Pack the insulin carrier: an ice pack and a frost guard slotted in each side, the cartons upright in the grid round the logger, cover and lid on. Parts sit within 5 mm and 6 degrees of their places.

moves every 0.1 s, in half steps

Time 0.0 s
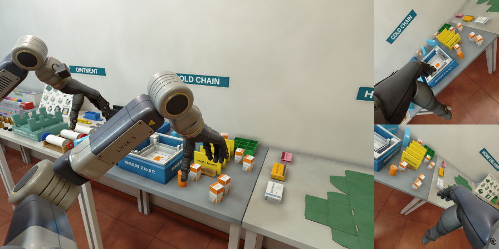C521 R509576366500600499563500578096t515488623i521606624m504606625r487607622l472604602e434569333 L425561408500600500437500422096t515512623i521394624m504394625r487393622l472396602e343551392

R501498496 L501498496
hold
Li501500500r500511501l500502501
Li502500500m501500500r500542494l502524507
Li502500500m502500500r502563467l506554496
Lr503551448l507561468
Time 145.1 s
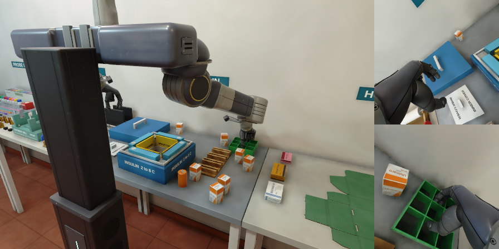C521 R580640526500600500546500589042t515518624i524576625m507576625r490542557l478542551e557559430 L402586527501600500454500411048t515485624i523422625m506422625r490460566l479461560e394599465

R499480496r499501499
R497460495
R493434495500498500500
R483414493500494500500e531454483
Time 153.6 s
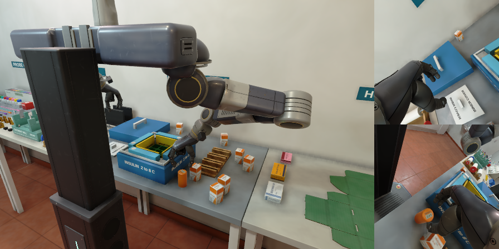C521 R495622444500600499401500516050t515514624i523579625m507580625r490540566l478539559e573547391 L402586527501600500454500411048t515485624i523422625m506422625r490460566l479461560e394599465

R498510498
R498524500502502498500
R498536502
R498540500t500504500i500496500m500496500
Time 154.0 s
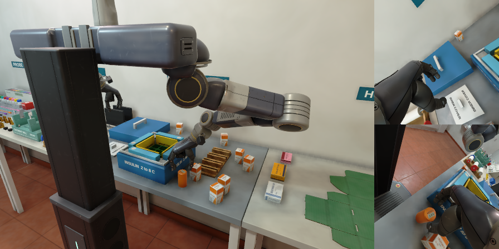C521 R495627444500600500401500516050t515514624i523579625m507580625r490540566l478539559e573550392 L402586526501600500454500411048t515485624i523422625m506422625r490460566l479461560e394599465

R498536498t500505500i500495500m500495500
R498528498
R498516498t500504500
Rt500501500m500499500
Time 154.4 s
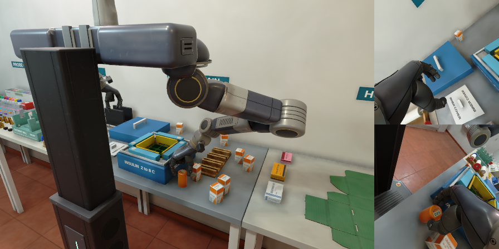C521 R495633444500600500401500516040t515519624i523574625m506575625r490540566l478539559e571554392 L402586527501600500454500411048t515485624i523422625m506422625r490460566l479461560e394599465

hold
Rt500503500i500496500m500496500
Rt500505500i500495500m500495500
Ri500495500m500495500
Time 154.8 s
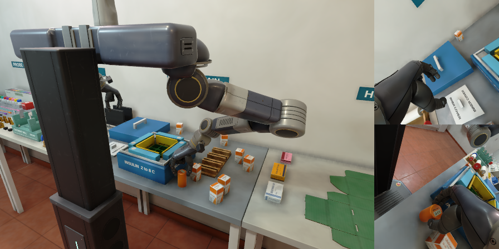C521 R495633444500600500401500516034t515522625i524571626m506571625r490540566l478539559e571554392 L402586527501600500454500411048t515485624i523422625m506422625r490460566l479461560e394599465

Rt500500499i500499500m500495500
Rt500504499i500498499m500499499
Rt501510498i500496499m500497499r500501498l501500498
Rt501516497i499493498m500496498r500500497
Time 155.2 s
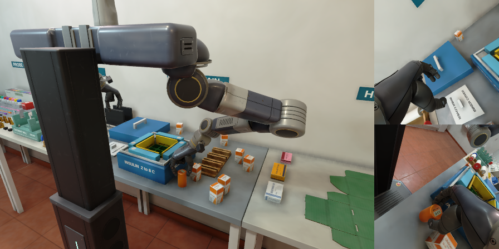C521 R495633444500600500401500516032t515523624i524570625m507570625r490540565l479539558e571554392 L402586527501600500454500411048t515485624i523422625m506422625r490460566l479461560e394599465

Rt501515497m500494498l501500497
Ri499492498r500500497
Rr500500497l501500498
Rr500500497l500500498
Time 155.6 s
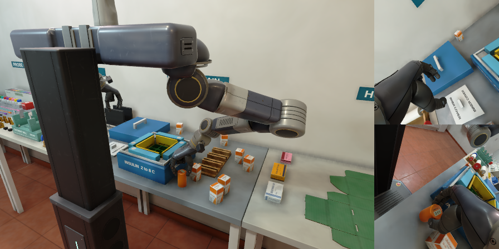C521 R495633444500600500401500516031t515523624i524570625m507570625r490540561l479539556e571554392 L402586527501600500454500411048t515485624i523422625m506422625r490460566l479461560e394599465

Rr500500497l500500498
hold
Ri499493499r500501497l500501498
hold
hold
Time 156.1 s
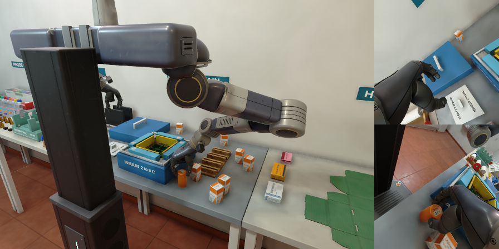C521 R495633444500600500401500516031t515524624i524570625m507570625r490541558l479540553e571554392 L402586527501600500454500411048t515485624i523422625m506422625r490460566l479461560e394599465

R500498500r499501499l500501499
hold
hold
Rr500502499l500501499
hold
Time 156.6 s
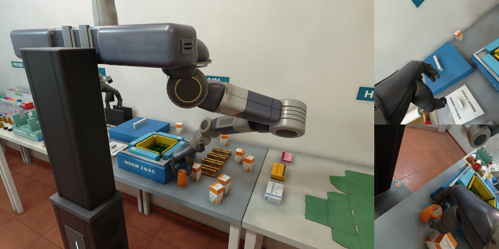C521 R495633444500600500401500516031t515524624i524570625m507570625r490542556l478542551e571554392 L402586527501600500454500411048t515485624i523422625m506422625r490460566l479461560e394599465

R498490498
R498472500
R496448501500502500500e510470504
R493424505500504500500e511458508
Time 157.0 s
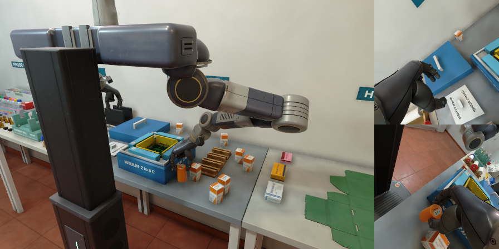C521 R494625445500600500402500518031t515524624i524570625m507570625r490543556l478542551e572550392 L402586527501600500454500411048t515485624i523422625m506422625r490460566l479461560e394599465

R485408518500510500500e512454516
R477404531500518500500e508458528
R466416545500526500500e502466547
R456438560500532500500e495478570
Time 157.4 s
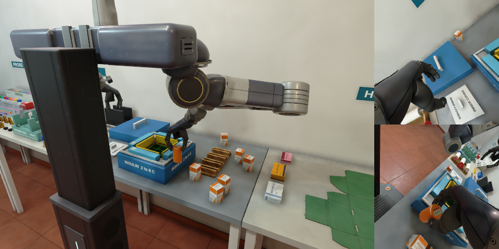C521 R489606453501600500405501533031t515524624i524570625m507570625r490543556l478542551e574541399 L402586526501600500454500411048t515485624i523422625m506422625r490460566l479461560e394599465

R450460569500536500500e488486583
R450480571500538502500e478498586
R450492569502540502500e471512580
R450498569502540500500
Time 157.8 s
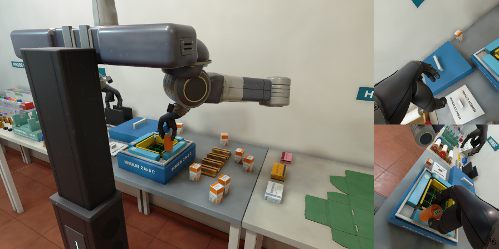C521 R478602470500600500419500558031t515524624i524570625m507570625r490543556l478542551e569540418 L402586527501600500454500411048t515485624i523422625m506422625r490460566l479461560e394599465

R452500569500538500500
R452500569500538500500
R455500568502538500500
R455500564502536500500
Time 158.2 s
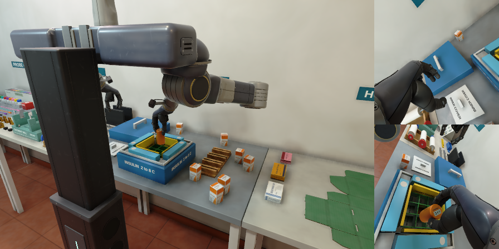C521 R467602485500600500438500578031t515524624i524570625m507570625r490543556l478542551e559547434 L402586527501600500454500411048t515485624i523422625m506422625r490460566l479461560e394599465

R463504551500530500500e451512553
R474508534500522500500
R487506520502512500500
hold
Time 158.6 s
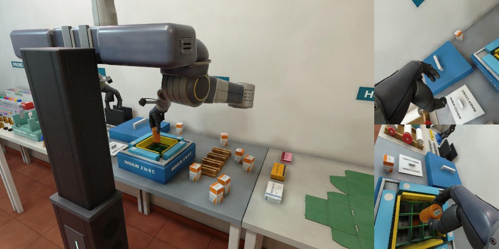C521 R462603493500600500449500586031t515524624i524570625m507570625r490543556l478542551e550550443 L402586527501600500454500411048t515485624i523422625m506422625r490460566l479461560e394599465

R502500498502502500500
hold
hold
R507508495497500504500
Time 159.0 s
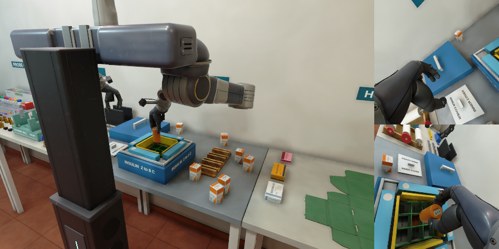C521 R462604493500600500450500586031t515524624i524570625m507570625r490543556l478542551e550550443 L402586527501600500454500411048t515485624i523422625m506422625r490460566l479461560e394599465

R511518496494500509500
R514534498493500515500
R516550499495500519500
R511552498495500519500
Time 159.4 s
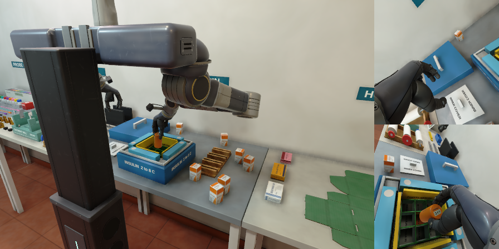C521 R465613493488599495450498587031t515524624i524570625m507570625r490543556l478542551e554556436 L402586527501600500454500411048t515485624i523422625m506422625r490460566l479461560e394599465

R506544499495500515500
R504530499499500508500e504512487
R500518498
R506508501
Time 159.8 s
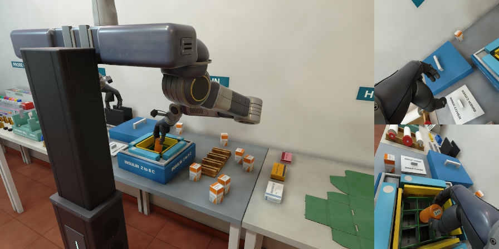C521 R465619493483598494450497587031t515524624i524570625m507570625r490543556l478542551e554560432 L402586527501600500454500411048t515485624i523422625m506422625r490460566l479461560e394599465

R510504500
R506504499500500498500
R497506495501500494500
R483510491505500481500
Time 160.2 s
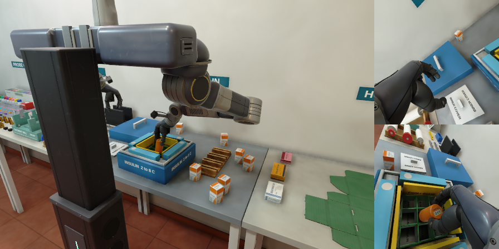C521 R466620493487599495450498587031t515524624i524570625m507570625r490543556l478542551e554561432 L402586527501600500454500411048t515485624i523422625m506422625r490460566l479461560e394599465

R475514490509500471500
R483522493507500479500
R494530497
R501528496
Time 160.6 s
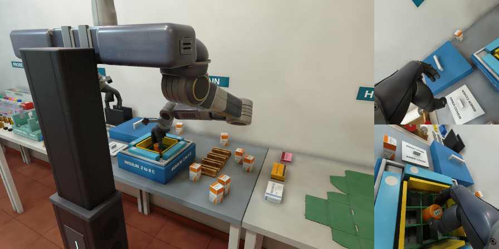C521 R463626492499600498450501586031t515524624i524570625m507570625r490543556l478542551e548564437 L402586527501600500454500411048t515485624i523422625m506422625r490460566l479461560e394599465

R503520496500500500500
hold
hold
R498498498
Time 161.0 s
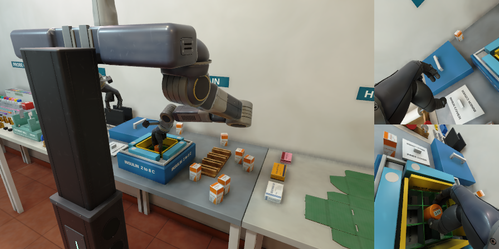C521 R463628492499600498450501586031t515524624i524570625m507570625r490543556l478542551e548565436 L402586527501600500454500411048t515485624i523422625m506422625r490460566l479461560e394599465

hold
R500500498t501510498i499494499m500495499
R500502498t500504500i500498500m500498500
R500502498t500499500i500501500m500501500
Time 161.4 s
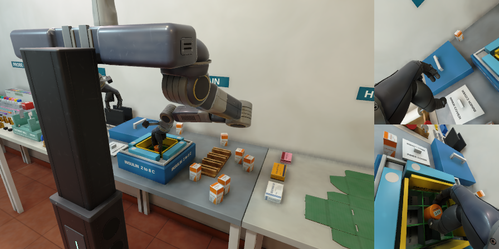C521 R463628492499600498450501586032t515523625i524570626m507570625r490543556l478542551e548565436 L402586527501600500454500411048t515485624i523422625m506422625r490460566l479461560e394599465

R501502496t500498500i500502500m500502500
R503498496t500497500i500504500m500504500
R502484498t500496500i500505500m500505500e505486507
R500464498i500505500r500498503l501498502e506476511
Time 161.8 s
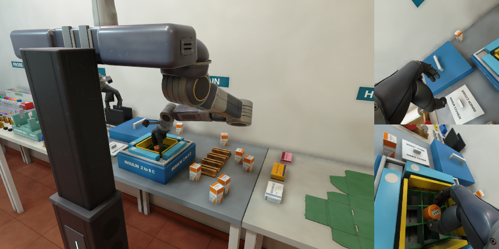C521 R464626492499600498450501586041t515519625i524575626m507575625r490543556l478542551e548564437 L402586527501600500454500411048t515485624i523422625m506422625r490460566l479461560e393599465

R501440496r500497504l500499502e510468512
R511426496500504500500t500498500m500502500r500499505l501498506e517462507
R546442489500514500500t500499500r500499503l500499504
R581468485500526500500t500499500
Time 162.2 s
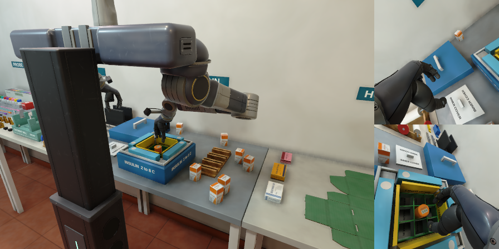C521 R470614491499600499456501590045t515517624i524577626m507577625r490541561l478540556e553558436 L401586527501600500454500411048t515485624i523422625m506422625r490460566l479461560e394599465

R600488482500532500500r500500502l500500502e552498431
R603496478500532500500r500500502e548498427
R603500480500532498500r500500502e543500424
R602500482500534498500t500499500i500501500r500500502l501500502e535500425
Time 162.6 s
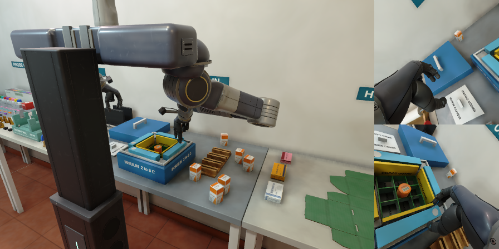C521 R493613487499600499480500598045t515517624i524577626m507577625r490540564l478539558e563558420 L402586527501600500454500411048t515485624i523422625m506422625r490460566l479461560e394599465

R600500482500534500500r500500502e531494424
R600500482500532500500m500501500r500500502
R602500482498532498500
R602498482498534498500t500499500
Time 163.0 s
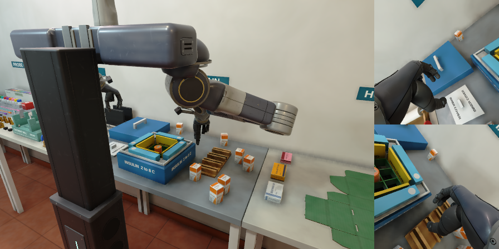C521 R515613483499600499506501600047t515516624i524578626m507578625r490540566l479539560e569557402 L402586527501600500454500411048t515485624i523422625m506422625r490460566l479461560e394599465

R600498482500534498500e511492435
R600498482500532498500i500501500e510488437
R600500482500532500500e505490444
R600500482500534500500e502492450
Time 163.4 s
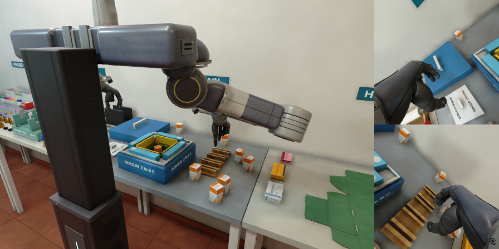C521 R538613480499600500531501595048t515515624i524578626m507578625r490540566l479539560e571555388 L402586526501600500454500411048t515485624i523422625m506422625r490460566l479461560e394599465

R600500482500534498500e499494457
R600500482500534498500t500499500m500501500e498494463
R600502482500534498500e497496469
R598508484500532500500e496500475
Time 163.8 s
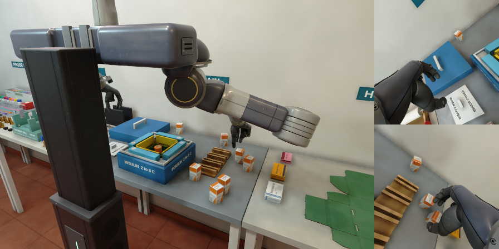C521 R560613476500600500554500584049t515515624i524579626m507579625r490540566l479539560e570554379 L402586526501600500454500411048t515485624i523422625m506422625r490460566l479461560e394599465

R590518484500530500500e495508483
R575526486500526498500e493512491
R546532491500514498500
R517532497
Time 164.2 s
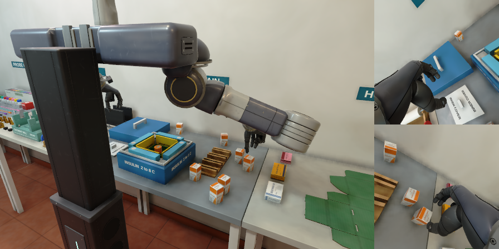C521 R574620474499600500566500575049t515515624i524579626m507579625r490540566l479539560e569556376 L402586526501600500454500411048t515485624i523422625m506422625r490460566l479461560e394599465

R500520498
R496506497500502500500
hold
R498498500
R498500500
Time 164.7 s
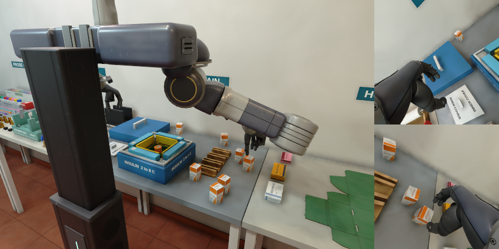C521 R574622474499600500567500574049t515515624i524579626m507579625r490540566l479539560e568558376 L402586526501600500454500411048t515485624i523422625m506422625r490460566l479461560e394599465

R498510500500498498500
R498524502
R496534501
R498538500t500504500i500497500m499496500
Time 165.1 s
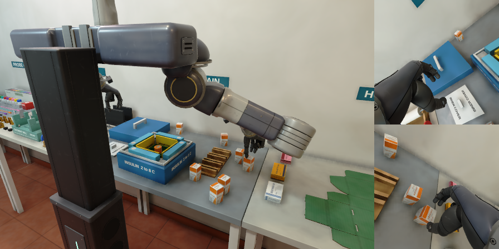C521 R574626474500600500566500575049t515515624i524579626m507579625r490540566l479539560e567561377 L402586526501600500454500411048t515485624i523422625m506422625r490460566l479461560e394599465

R498536500m499498500
R498528498m500497500e497510506
R498514498t501504500i500497500m500498500
Rt500501500i500499500m500499500
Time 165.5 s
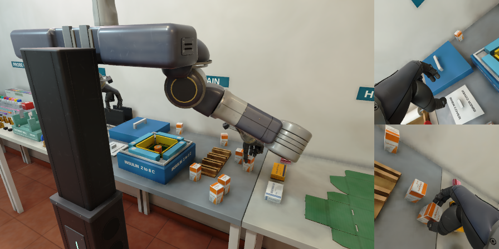C521 R574633474500600500566500575042t515519625i524575626m506576625r490540566l479539560e566564377 L402586527501600500454500411048t515485624i523422625m506422625r490460566l479461560e394599465

hold
Rt500503500i500495500m500496500
Rt500505500i500494500m500495500
Ri500494500m500495500
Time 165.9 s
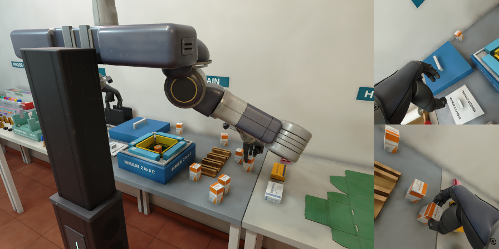C521 R574633474500600500566500575035t515521625i524571626m506572625r490540566l479539560e566564377 L402586526501600500454500411048t515485624i523422625m506422625r490460566l479461560e394599465

Rt500500499i500499500m500495500
Rt500505499i499497499m500499499
Rt501510498i499495499m500498499r500500498l500500498
Rt501515497i499494498m500497498r500500497
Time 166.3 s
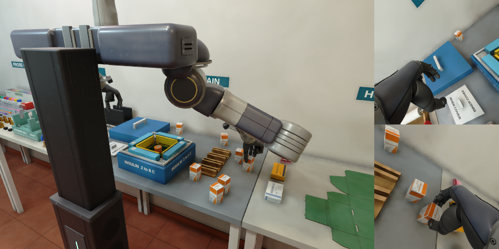C521 R574633474500600500566500575034t515522624i524570626m506571625r490540565l479539559e566564377 L402586527501600500454500411048t515485624i523422625m506422625r490460566l479461560e394599465

Rt501513498m500495499l501500497
Ri499493499r500500497
Ri499493499r500500497l501500498
Rl500500498
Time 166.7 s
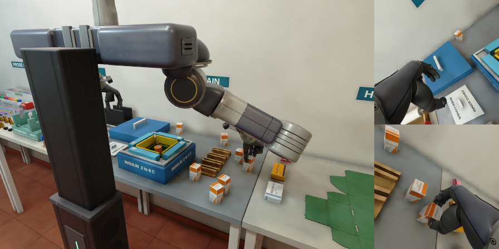C521 R574633474500600500566500575033t515522624i524570626m506571625r490540561l479540556e566564377 L402586526501600500454500411048t515485624i523422625m506422625r490460566l479461560e394599465

R498496500m500495498r500500497l500500498
R498482500
R498462500r500501497l500501498
R494434501500498500500
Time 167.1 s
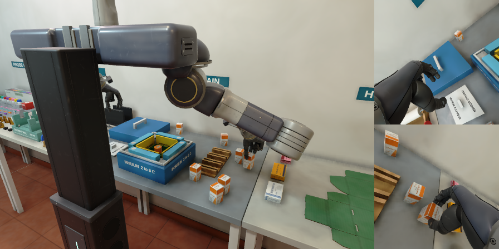C521 R573627474500600500566500575033t515522624i524570626m506571625r490541558l479540553e567562377 L402586527501600500454500411048t515485624i523422625m506422625r490460566l479461560e394599465

R483414503e519458505
R468406511500498500500r499501499l500501498e521454518
R452408519500498500500e519460531
R433424528500496500500e514474549
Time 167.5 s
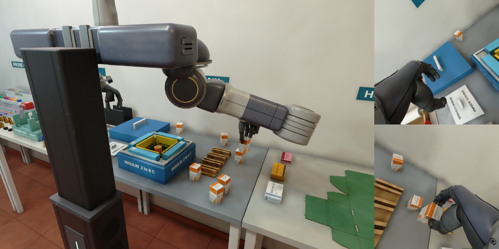C521 R565607478500600500565499576033t515522624i524570626m506571625r490542557l478541551e571553380 L402586526501600500454500411048t515485624i523422625m506422625r490460566l479461560e394599465

R417446535500494500500r500501499e509484566
R406468539500494500500e503496580
R402486541500494500500e496504586
R399496536500494500500e487510591
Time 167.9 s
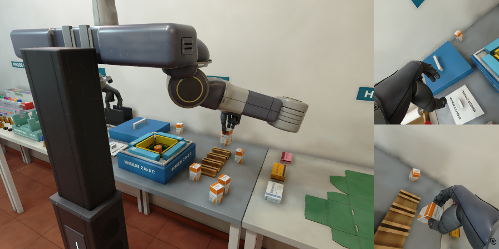C521 R545601487500600500561500579033t515522624i524570626m506571625r490542556l478541551e572551396 L402586527501600500454500411048t515485624i523422625m506422625r490460566l479461560e394599465

R396498530500494500500e482512588
R393498521500492500500e476512585
R392498515500492500500e470512584
R393500509500494502500e462512583
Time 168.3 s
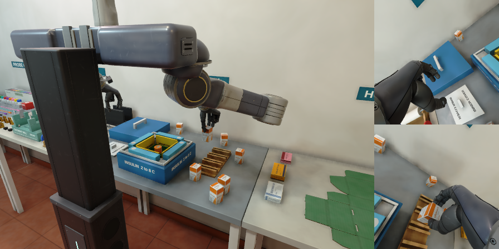C521 R521601492500600500557500582033t515522624i524570626m506571625r490542556l478541551e567554415 L402586527501600500454500411048t515485624i523422625m506422625r490460566l479461560e394599465

R392500503500494502500e457512580
R391498495500494500500e451512577
R393498487500494500500e443512574
R393500483500494500500e438512571
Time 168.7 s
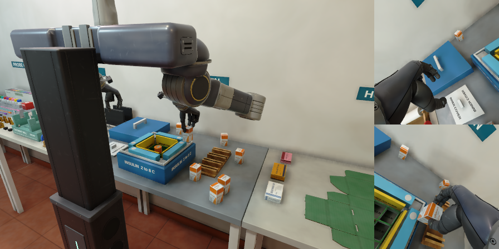C521 R498601491500600500553500585033t515522624i524570626m506571625r490542556l478541551e556557433 L402586527501600500454500411048t515485624i523422625m506422625r490460566l479461560e394599465

R393500483500494500500e432512568
R399500484500494500500e429510561
R410500483500494500500e431508552
R431504487e446508536
